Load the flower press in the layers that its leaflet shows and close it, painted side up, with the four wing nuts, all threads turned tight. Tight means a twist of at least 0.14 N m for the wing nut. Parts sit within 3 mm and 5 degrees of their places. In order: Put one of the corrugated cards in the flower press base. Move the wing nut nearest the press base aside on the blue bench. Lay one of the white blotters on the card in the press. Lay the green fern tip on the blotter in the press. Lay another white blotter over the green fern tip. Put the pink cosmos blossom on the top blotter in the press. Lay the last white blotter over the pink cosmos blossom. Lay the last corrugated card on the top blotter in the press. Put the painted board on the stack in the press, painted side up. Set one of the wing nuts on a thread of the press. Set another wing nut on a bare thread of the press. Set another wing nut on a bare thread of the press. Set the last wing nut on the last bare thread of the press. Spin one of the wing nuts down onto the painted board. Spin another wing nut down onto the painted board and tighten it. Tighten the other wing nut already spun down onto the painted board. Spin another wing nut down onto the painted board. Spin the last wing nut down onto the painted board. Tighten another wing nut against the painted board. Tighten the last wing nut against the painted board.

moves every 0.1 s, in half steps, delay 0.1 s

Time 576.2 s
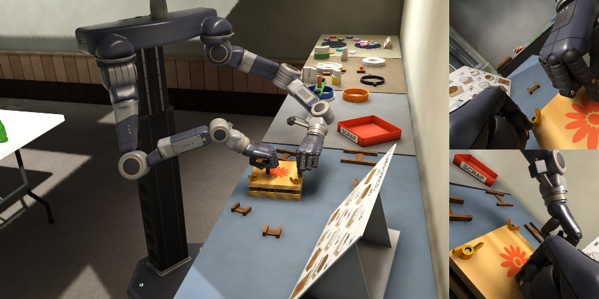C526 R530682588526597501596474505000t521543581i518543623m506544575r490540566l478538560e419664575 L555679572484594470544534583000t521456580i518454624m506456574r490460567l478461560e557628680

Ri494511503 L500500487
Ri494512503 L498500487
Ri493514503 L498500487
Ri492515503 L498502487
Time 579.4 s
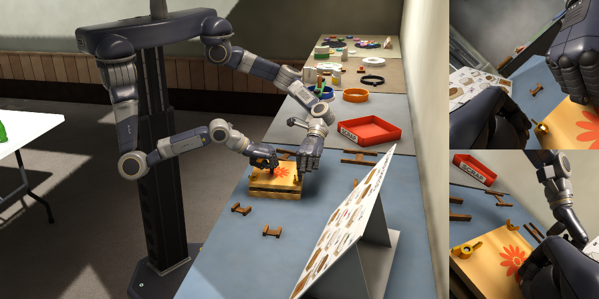C526 R530682587527596501596473504000t521544580i516555626m506544575r490540566l478538560e418665575 L554677567484594469543534583000t521456580i517453624m506456574r490460567l478461560e557628676

Ri496501500 L500464500i500499500e512476502
L500470500e510476501
Ri496500500 L500482500i500501500
Ri497500500 L498492499i500502500
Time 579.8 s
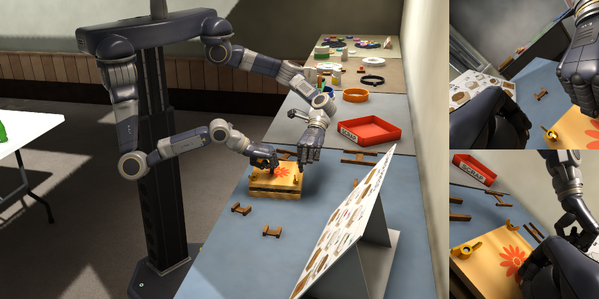C526 R530682587527596501596473504000t521544580i516554626m506544575r490540566l478538560e418665575 L555670567485594469543534583000t521456580i517452624m506456574r490460567l478461560e559623677

Ri497499500 Li500501500
Ri497498499 Li500499500
Ri498498499
hold
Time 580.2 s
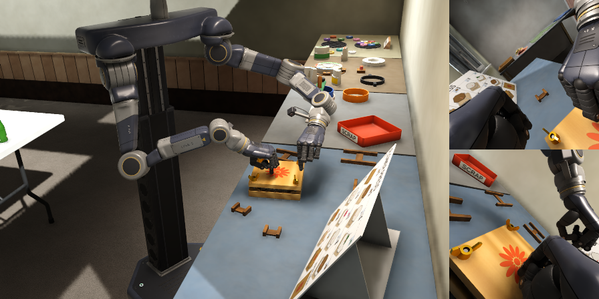C526 R530682587527596501596473504000t521544580i516553626m506544575r490540566l478538560e418664576 L554668567485594469543534583000t521456580i517453624m506456574r490460567l478461560e559623677

Ri498496498 Li499497501
Ri499494498 Lt499500511i498486504
Ri499493498 Lt498510531i497466505
Ri500492497 Lt496535543i498453502l501500500
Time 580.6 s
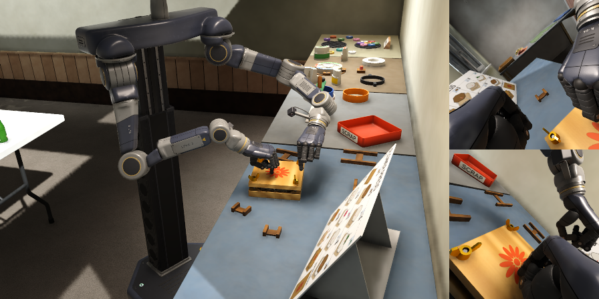C526 R530682587527596501596473504000t521544580i516553626m506544575r490540566l478538560e418664576 L555669567484594469543534583000t521456582i517451625m506456574r490460567l478461560e559623677

Ri500492497 Lt495552532i499454496
Ri500491496 Lt496546514
Ri501489496
Ri502488495 Lt500511498
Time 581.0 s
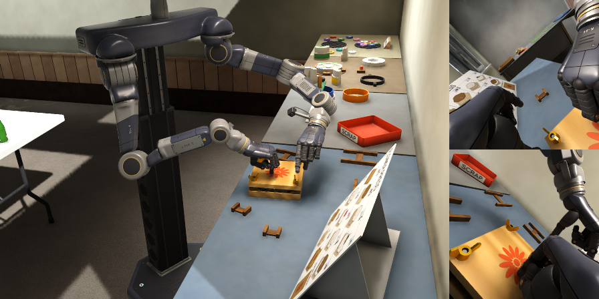C526 R531682587527596501596473504000t521544580i517551625m506544575r490540566l478538560e418664575 L555669567484594469543534583059t516502625i515399625m506456574r490460567l478461560e559623678

Ri502487495 Lt500504499
Ri502487494
Ri502486494 Li501500500
Ri503486494 L496500505503498500500t500492501i501513502
Ri503485494 L492502519504490498500t500488501i500518502
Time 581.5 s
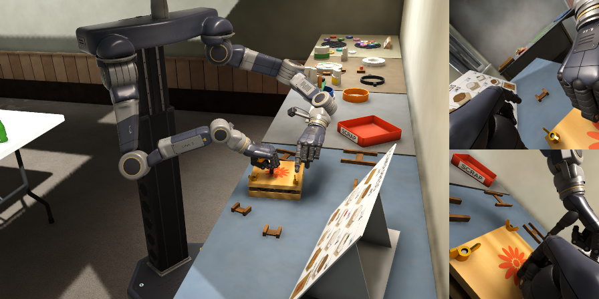C526 R531682587527596501596473504000t521544580i517550625m506544575r490540566l478538560e418664575 L555669567484594469543534583072t515512623i515395624m506456574r490460567l478461560e559623678

Ri502489495 L488502532504482498500t500487501i500516501
Ri500487494 L485502540504478498500t500487500i500512500
Ri502487494 L484502544505476497500t500487500i500512500
Ri502489495 L480504548508472496500t500487500i500512500e504446551
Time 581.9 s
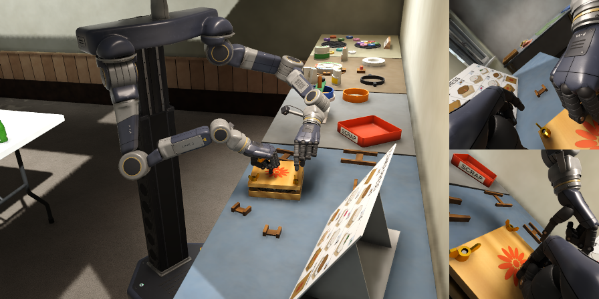C526 R531682587527596501596473504000t521544580i517547624m506544575r490540566l478538560e418664575 L553669573489595471534531589048t515498624i515413625m506456574r490460567l478461560e559620686

Ri501488495 L479506550510470498500t500488500i500512500e508426543
Ri501487494 L483504548508472499500t500489500i500512500e508416531
Ri503486493 L485504545508472499500t500491500i500511500e507414516
Ri502488494 L486504541508472499500t500491500i500505500e500444516
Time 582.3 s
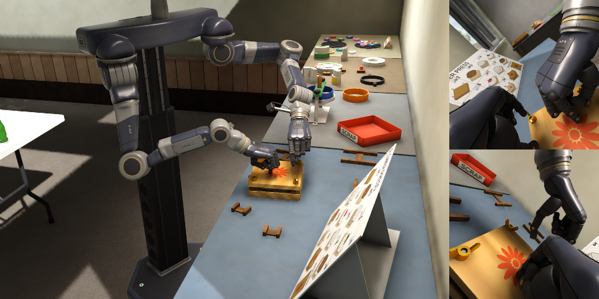C526 R531682587527596501596473504000t521544580i518547624m506544575r490540566l478538560e419665575 L550671584496597475515525596026t515483624i515428625m506456574r490460567l478461560e560606696

L485504537507474501500t500491500i500504500e487504531
L486504535507474501500t500498499i500505499m500500499r500500499l501500499e473558550
L493506536509468502500t500498500i500502500m501500500e463584550
L504506535512458502500t500498499i500503499m500500499
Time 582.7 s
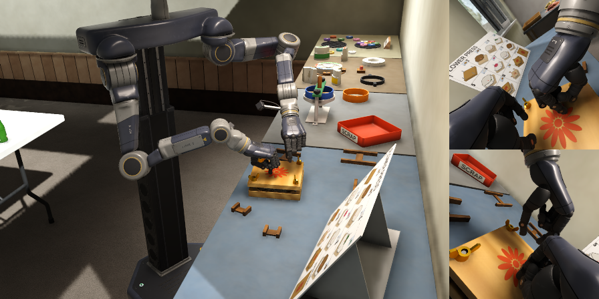C526 R531682587527596501596473504000t521544580i518546624m506544575r490540566l478538560e419664575 L547672593501598480495520598012t515474624i515435625m506456574r490460566l478461560e557605703

L511508533514454502500t501492498i501507498m500500498r500500498l500500498
L515508529514452502500t500499500i499500500m499500500r500500501l500500501
L519508521513454503500t500496499i500503499m499500500r500500499l500500499
L521508515512456505500t499502501i499494501m500500502r500500501l500500501
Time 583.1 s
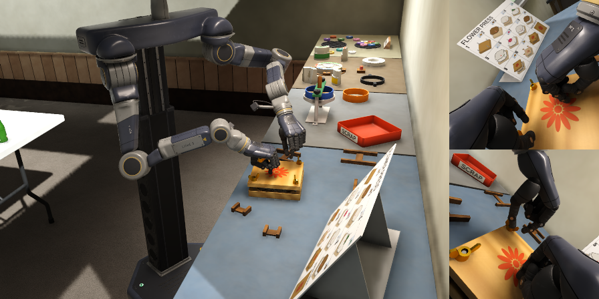C526 R531682587527596501596473504000t521544580i517546624m506544575r490540566l478538560e419664575 L549673601504599490463511592006t516469623i516441624m506456573r490460565l479461558e550621708

Ri502489495 L521506510509462505500t500498500i500501500m500500501
L518504507507468504500t499502501i499496501
L513504506507476504500t500501501
R492524504i502487494 L512504505505480504500
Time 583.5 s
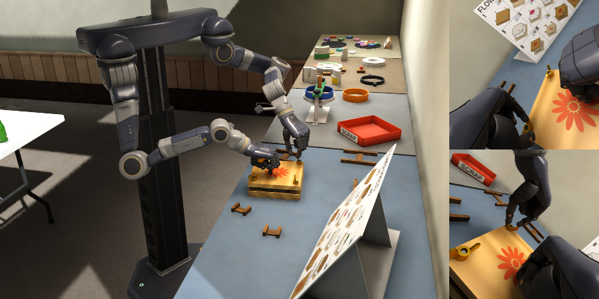C526 R531682587527596501596473504000t521544580i519546624m506544575r490540566l478538560e419664575 L554675604502600497438503578007t515470624i515438625m506456574r490460566l478461559e549628704

L507502504503488503500e505500491
Le505496494
L497500500501498498500
Ri503489495
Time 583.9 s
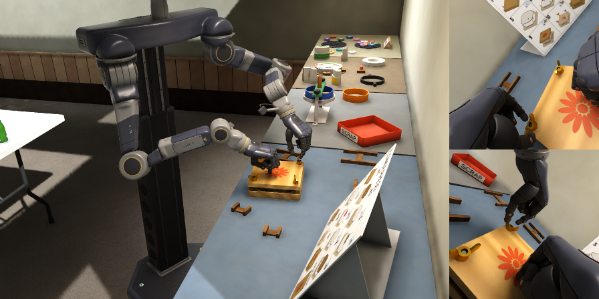C526 R531682587527596501596473504000t521544580i518544623m506544575r490540566l478538560e419664575 L556676605500600500430500572010t515471624i515436625m506456574r490460566l478461559e549628702

hold
Ri502490495
Ri502491495 L498498499
Ri502492496 L500500497
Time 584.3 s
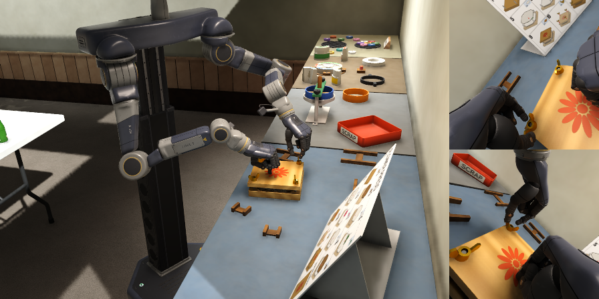C526 R531682587526596501596474504000t521544580i518545623m506544575r490540566l478538560e419664575 L556676605500600500430500571010t515471624i515436625m506456574r490460566l478461559e549629702

Ri502490495 L507510495500496500500
Ri502489495 L512518492499494502500
R490524505i501487494 L508522494
Ri502490495 L500518497
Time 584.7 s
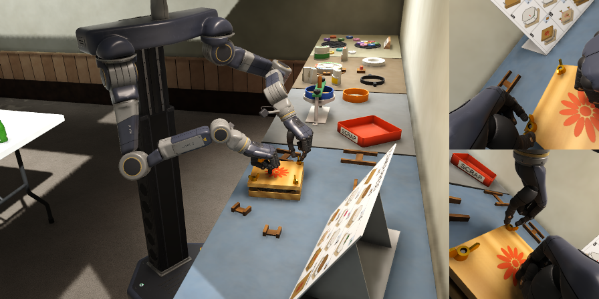C526 R531682587526596501596473504000t521544580i518544623m506544575r490540566l478538560e419664575 L558678604500600500428500569010t515471624i515436625m506456574r490460566l478461559e549630701

Ri502491496 L497510500
hold
Ri502492496
hold
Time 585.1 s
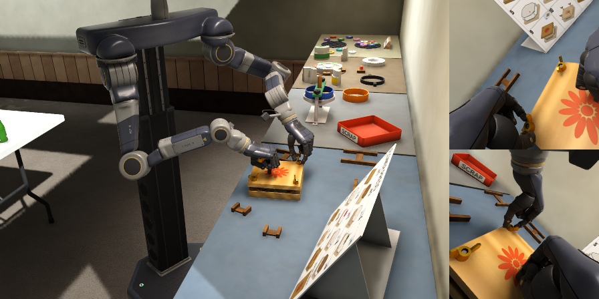C526 R531682587526596501596474504000t521544580i518544623m506544575r490540566l478538560e419664575 L558680604499600500428500569010t515471624i515436625m506456574r490460566l478461559e548631701

Ri501492496
Ri501493496
L497498497
hold
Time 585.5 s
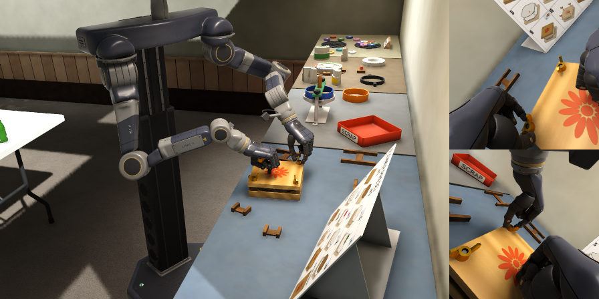C526 R531682587526596501596474504000t521544580i518544623m506544575r490540566l478538560e419664575 L558680604499600500428500569010t515471624i515436625m506456574r490460566l478461559e548631701

hold
Ri501493497 Lt500499500
Ri501492497 L497500500501502498500t500494500i500504500
Ri501492496 L499500502501506498500
Ri502490495 L499500502501512498500t500495500
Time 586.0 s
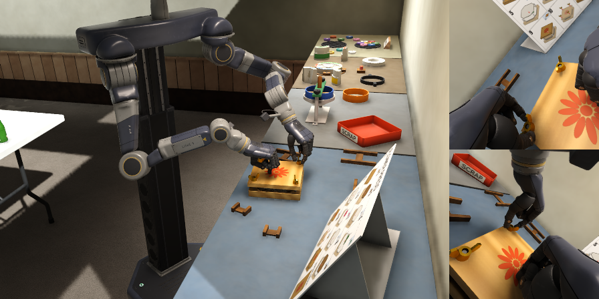C526 R531682587526596501596474504000t521544580i518545623m506544575r490540566l478538560e419664575 L558680604500600500429500570006t515469625i515438625m506456574r490460566l478461559e548631701

L500500500500518500500t500499500i500501500e505478512
L498500499500524500500t501490497i502510497m500500499r500500499l501500499
L497500500500526500500t502479492i504520492m500500497r500500497l501500497
L497500500500518500500t501479492
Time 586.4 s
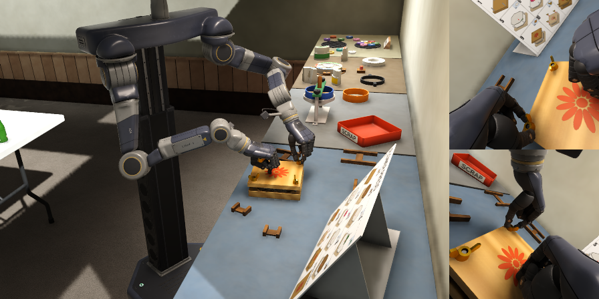C526 R531682587526596501596474504000t521544580i518544623m506544575r490540566l478538560e419664575 L558680604500600500440500580003t516466625i516439625m506456574r490460565l479461559e549627703

Lt500484494i502516494m500500497r500500497
Lt499482493i502519493m500500497r500500497l501499497
Lt499480492i503521491m500500497
Lt500477491i504524490m500500497r500500497
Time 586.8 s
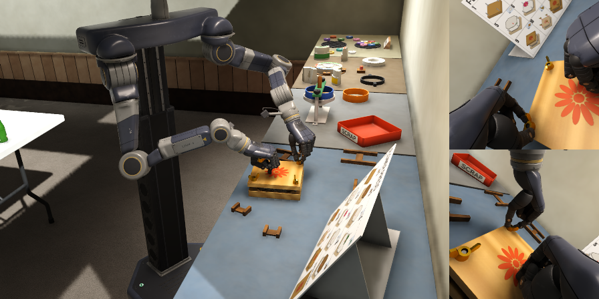C526 R531682587526596501596474504000t521544580i518544623m506544575r490540566l478538560e419664575 L558680604500600500444500583002t516465624i516440625m506456570r490460561l479461555e550625704

Lt501474489i505526488m500500497r500499497l500500498
L497500497500508500500m500500497l500500498
L493500496499524502500m500500497r500499497
L495500496499532502500m500500497l500499498
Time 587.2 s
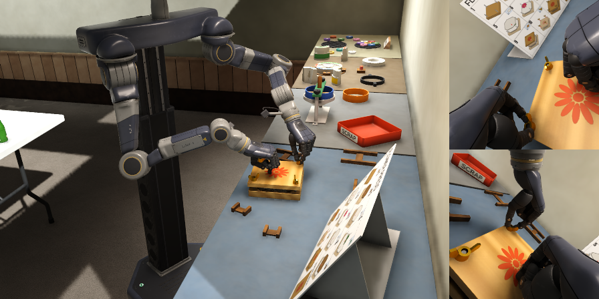C526 R531682587526596501596474504000t521544580i518544623m506544575r490540566l478538560e419664575 L558680604500600500448500585001t515465624i516440625m506456566r490459558l479460553e550624705

L497500497500534500500e516454506
L494500498500536500500
L494500498500536500500t500473489i505526488m500499499r500499499l500499499
L493500496499534502500
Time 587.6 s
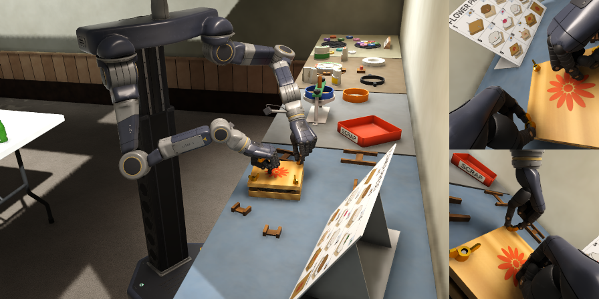C526 R531682587526596501596474504000t521544580i518544623m506544575r490540566l478538560e419664575 L559680604500600500471500596001t519465624i516440625m506456564r490459557l478459551e553615706

L493500496499534502500
L490500497500530500500t494474489i505527488r499499500
L490500497500522500500e506488492
L490500497499518502500e505490494
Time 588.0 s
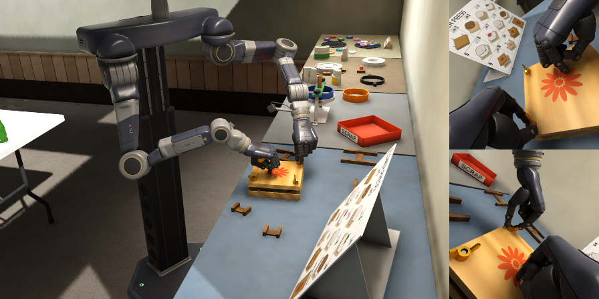C526 R531682587526596501596474504000t521544580i518544623m506544575r490540566l478538560e419664575 L559680604500600500492500600001t524463624i516440625m506455563r490458556l478458551e555608705

L496498499500494500500t489475489i505528487e497506503
hold
hold
Lt488475489
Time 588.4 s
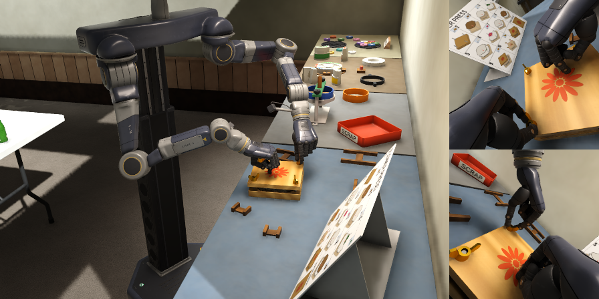C526 R531682587526596501596474504000t521544580i518544623m506544575r490540566l478538560e419664575 L559680604500600500489500599000t524463624i516440625m506455563r490457556l478458551e555608705

hold
L496500499500506500500t487475488
L497500497500514500500
L497500497500520500500t486475488i506529486
L495500496501522498500
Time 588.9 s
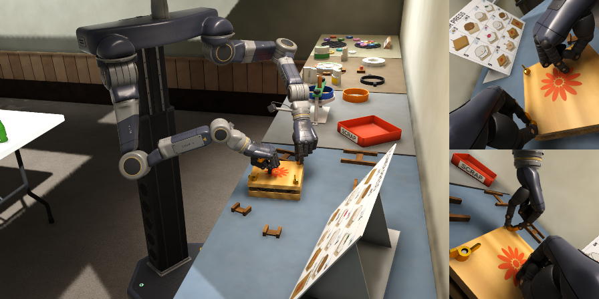C526 R531682587526596501596474504000t521544580i518544623m506544575r490540566l478538560e419664575 L559680604500600500493500600000t524463624i516440625m506455563r490457556l478458551e555608705

L494498498500518500500t483475488e504498493
L497498500500494500500e499500502
hold
L497500500500498500500
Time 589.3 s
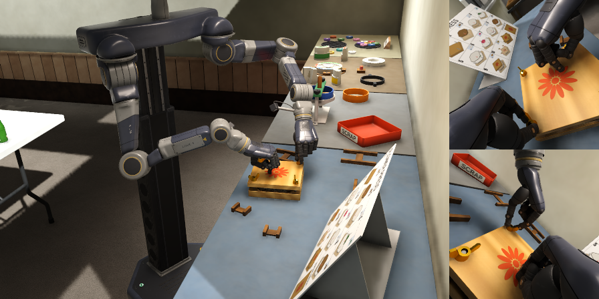C526 R531682587526596501596474504000t521544580i518544623m506544575r490540566l478538560e419664575 L559680604500600500498500600000t526463623i516441625m506455563r489457556l478458551e556608705

L498500499i506530485
hold
L498500499500494500500t492487495i503516494
L497500500500476500500t500499500i500500501
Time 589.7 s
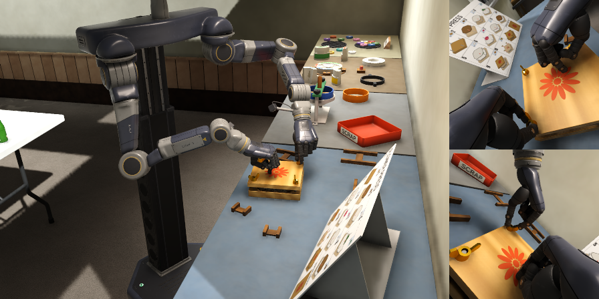C526 R531682587526596501596474504000t521544580i518545623m506544575r490540566l478538560e419664575 L559680604500600500495500600000t525463624i516441625m506455563r490457556l478458551e555608705

L496500502500462500500t500501500i500498500
L496500502502458501500t500502500i499497500
L497500500502458501500t501503499i500497499
L497500500501456498500
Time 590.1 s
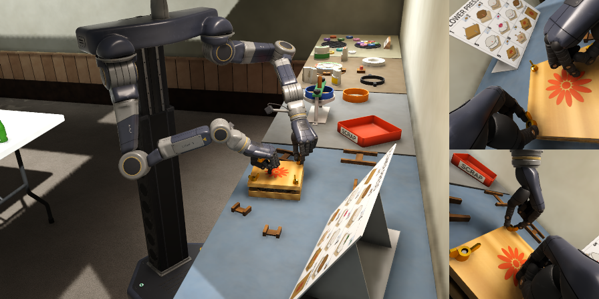C526 R531682587526596501596474504000t521544580i518544623m506544575r490540566l478538560e419664575 L559680605500600500471500596004t524465624i515438626m506455563r489457556l478458551e554612706

L496498499500462497500
L496494499498474499500t497503501m500500502r500502502l500501501
R492522501 L497484500500486500500t493503501m500500504r500501504l501502505
L497472500t492503501m500501504l500501504e508486496
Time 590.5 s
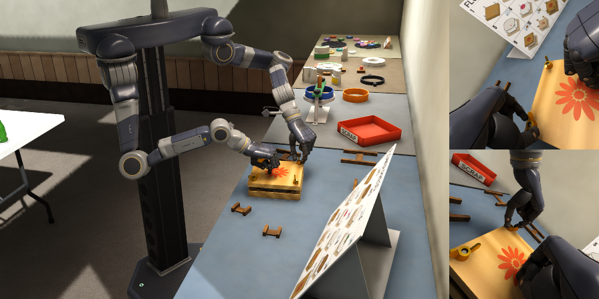C526 R531682587526596501596474504000t521544580i518544623m506544575r490540566l478538560e419664575 L559680605501600500446500584007t525468623i515436625m506455563r490458556l478459551e551622706

L496462492t494502500m500501507r500501507l500500505e518474489
L491456479502498501500t496501500m500500505l501501504
L484462455506496502500m500499504r500501505l501501504
L474474425510494506500m500500502
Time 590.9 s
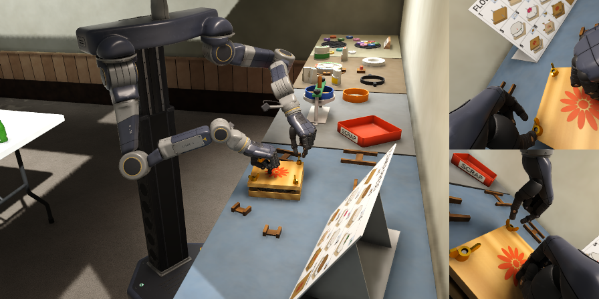C526 R531682587526596501596474504000t521544580i518544623m506544575r490540566l478538560e419664575 L558673603500600501444499583010t517471624i515435625m506456570r490460564l478460557e554618703

L468486405511492509500m500500502l500500502e539490371
L465496399511490509500t499500500e527490366
L467506403512492508500m500500502e512494371
L469516410509492508500e498502385
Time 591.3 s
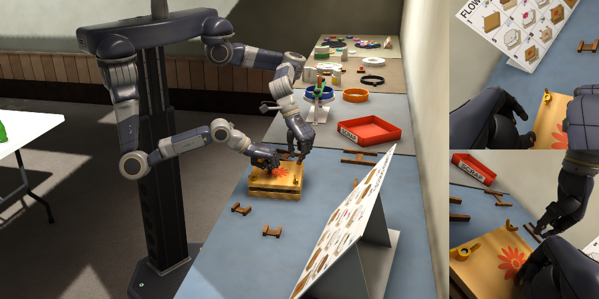C526 R531682587526596501596474504000t521544580i518544623m506544575r490540566l478538560e419664575 L552669585494599508439490579010t516471624i515435625m506456573r490460566l478461559e561616678

L476524432506494505500
L486530464503498503500
L493524489
L496512499
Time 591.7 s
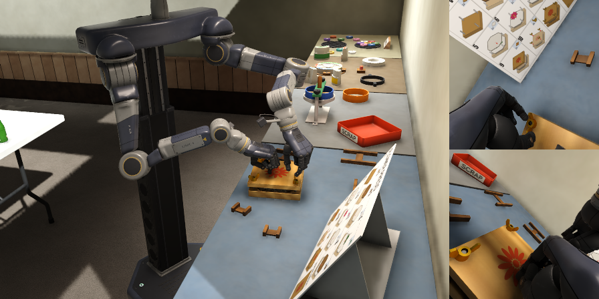C526 R531682587526596501596474504000t521544580i518544623m506544575r490540566l478538560e419664575 L548674571489598514437482575010t515471624i515435625m507456574r490460566l478461560e560617659

hold
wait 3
L497502500i499499501
hold
Li499498501
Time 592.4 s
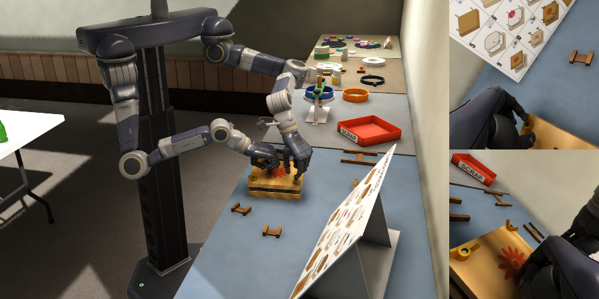C526 R531682587526596501596474504000t521544580i518544623m506544575r490540566l478538560e419664575 L547676570489599513437483576009t515471624i516436625m507456574r490460566l478461560e560618659

hold
Li499497500
L502502501500496500500
L508506499500484500500
L518512497503476500500i499496501
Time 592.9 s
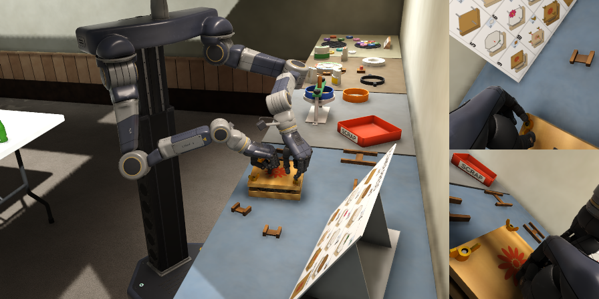C526 R531682587526596501596474504000t521544580i518544623m506544575r490540566l478538560e419664575 L547676570488599513435483574009t515471624i515437625m507456574r490460566l478461560e560619659

L518522500503478500500
L516532503501486498500i498489502
L510532506i497484503
Li496479505
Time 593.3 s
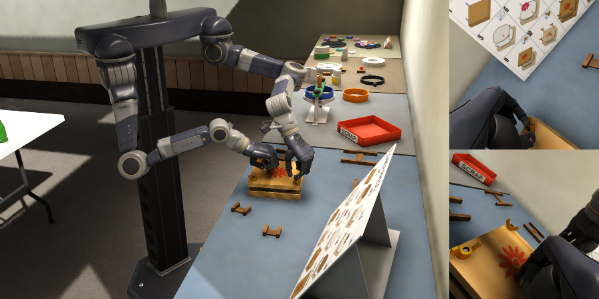C526 R530682587526596501596474504000t521544580i518544623m506544575r490540566l478538560e419664575 L550677569488599510427484566003t515471624i518449621m507456574r490460566l478461560e559620658

R497524500 Li495475506
Li494472507
Lt500496500i496481507
L505526510507502501500t500494500i497489505e502500501
L507528511507506501500i498492504e502500504
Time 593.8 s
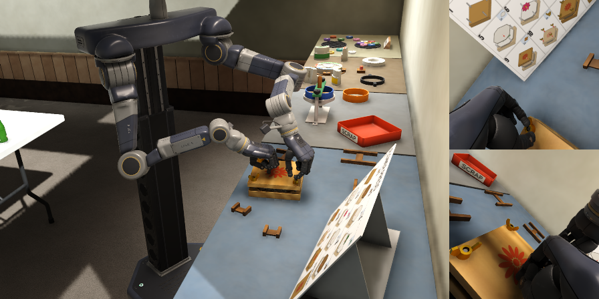C526 R530682587527596501596473504000t521544580i518544623m506544575r490540566l478538560e419664575 L549677569488599509427485566003t515470624i517448621m507456574r490460566l478461560e559621658

L505528510507512501500t500495500i498493504e500502506
L504526511504516501500t500495500i498492505e499504510
L499510502502524501500t500495500i499494504
L496512502503528500500t499494500i499495504
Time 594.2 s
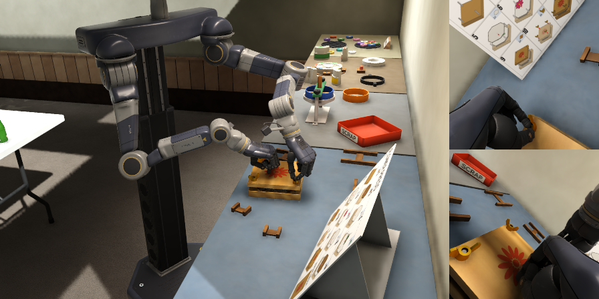C526 R531682587526596501596474504000t521544580i518542622m506544575r490540566l478538560e419664575 L551679570488599512432483572000t516465625i517451622m506456574r490460566l478461560e559620659

L496512502503518500500t499492499i499497503
Li499497502
Lt500485495i501504498m500500499r500500499l501500499
Lt501474490i503514493m500500497r500500497l501500497
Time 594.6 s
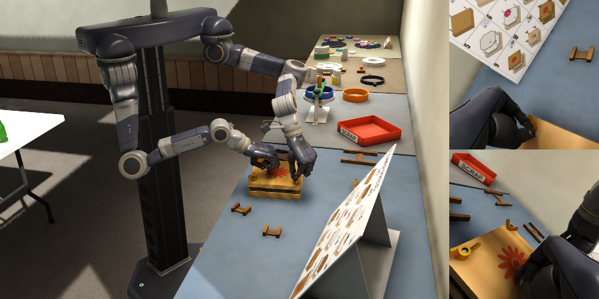C526 R531682587526596501596474504000t521544580i518542622m506544575r490540566l478538560e419664575 L551679570490599514442483579000t517464626i517453624m506456574r490460566l478461560e560619660

L497514503502504501500t502466485i505522488
L495514503502516501500m500500497r500500497
L495514503501528498500m500500497r500500497l501499497
L495514503501534498500m500500497
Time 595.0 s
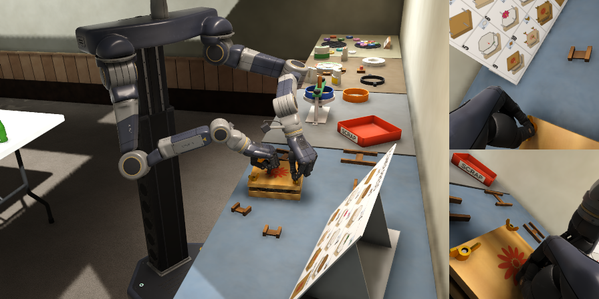C526 R531682587526596501596474504000t521544580i518542622m506544575r490540566l478538560e419664575 L551679569490599514446483582000t517462625i517453624m507456571r490460563l479461557e560619661

L495514503503534500500m500500497r500500497e504496508
L496514505503534500500m500500497r500499497l500500498e503494505
L496514505502534501500m500500497l500500498e502498507
L497514503502526501500t499472488i503517491m500500497r500499497l500500498
